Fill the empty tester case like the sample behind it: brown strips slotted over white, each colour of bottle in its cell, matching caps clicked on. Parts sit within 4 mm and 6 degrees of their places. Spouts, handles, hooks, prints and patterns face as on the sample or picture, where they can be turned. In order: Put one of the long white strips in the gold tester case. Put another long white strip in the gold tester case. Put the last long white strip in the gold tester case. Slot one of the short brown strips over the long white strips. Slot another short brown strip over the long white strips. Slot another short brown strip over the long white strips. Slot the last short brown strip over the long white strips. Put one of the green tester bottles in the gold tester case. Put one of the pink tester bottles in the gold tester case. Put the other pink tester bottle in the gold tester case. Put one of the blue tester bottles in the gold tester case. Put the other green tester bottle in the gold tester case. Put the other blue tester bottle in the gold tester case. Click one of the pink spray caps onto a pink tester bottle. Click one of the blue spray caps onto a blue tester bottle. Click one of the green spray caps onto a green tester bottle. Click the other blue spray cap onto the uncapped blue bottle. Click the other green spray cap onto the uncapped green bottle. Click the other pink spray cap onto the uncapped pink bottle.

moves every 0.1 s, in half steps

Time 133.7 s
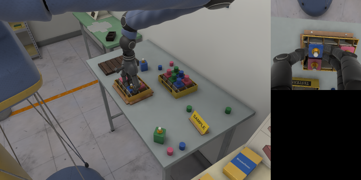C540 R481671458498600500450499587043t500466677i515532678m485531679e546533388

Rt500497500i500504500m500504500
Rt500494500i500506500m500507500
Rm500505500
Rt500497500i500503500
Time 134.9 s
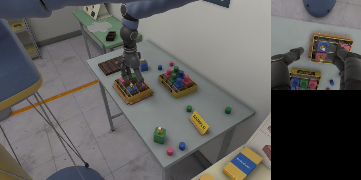C540 R485656448498600501443498582073t500451677i515547678m485547679e549522377

R534494409500478500500e515484399
R536498406498476499500e513494390
R537502404498476499500e510496382
R535504403500478500500e502496380
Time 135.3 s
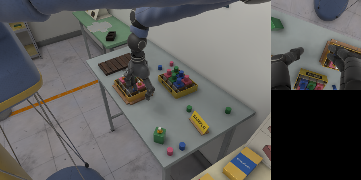C540 R493656426498600501429498570073t500451677i515547678m485547679e552520354

R536504406501478498500e496496375
R534502405499476497500e491500376
R536502406498476499500e486498373
R535508403498478499500e478502371
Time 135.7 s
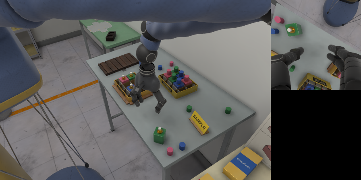C540 R502657405498600501417498556073t500451677i515547678m485547679e550519326

R536502406500478500500
R532502413500478500500e462516362
R530502421501480498500e455520379
R523502437499486497500e466508413
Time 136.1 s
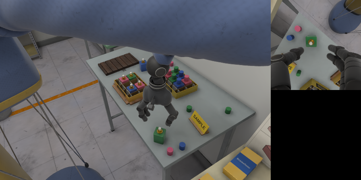C540 R509659386498600502409497542073t500451677i515547678m485547679e542521298

R514502458498490499500e474510440
R506500481
R500498496
hold
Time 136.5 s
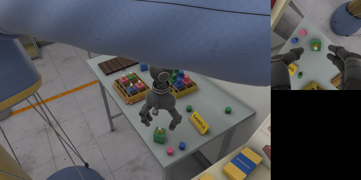C540 R511659382498600501408498539073t500451677i515547678m485547679e539522290

hold
R497514498t500505500i500495500m500495500
R497530498
R497536501i500495500m500495500
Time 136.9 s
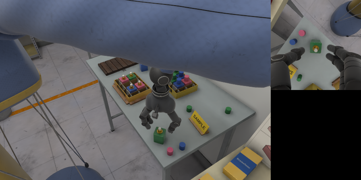C540 R511664382498600501408498539066t500455677i515543678m485543679e539524291

R498532503501502498500t500505500i500495500m500494500
R497526501t500505500i500495500m500494500
R496520500t500506500i500495500m500494500
R497516498t500506500i500495500m500494500
